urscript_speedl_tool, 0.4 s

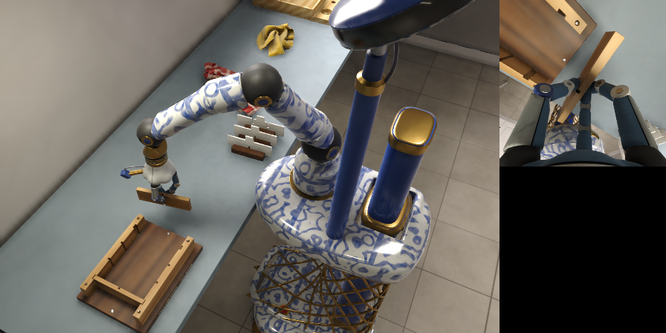R -260 1093 835, -1 100 -4, 28 4 96, 6, tips 0 -13 146, 6 8 143, -4 8 143. Base. Camera 1232, 0 76 65, 100 1 0

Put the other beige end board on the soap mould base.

speedl(in_tool([-0.027, -0.180, 0.042, 0.01, 0.01, 0.40]), a=5)
rq_move(216)
set_thumb([0.000, 0.000, 0.000])
set_index([0.000, 0.000, 0.000])
set_middle([0.000, 0.000, 0.000])
set_base([0.000, 0.000, 0.000])
